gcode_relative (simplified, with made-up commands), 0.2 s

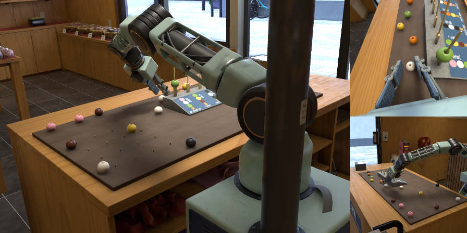R 755 -273 63, 21 -65 -73, -95 -30 0, 36. Base. Camera -352 532 468, 74 -58 -35, -63 -77 -5

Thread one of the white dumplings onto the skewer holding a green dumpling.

G91 G1 X-0.1 Y-0.3 Z-12.7
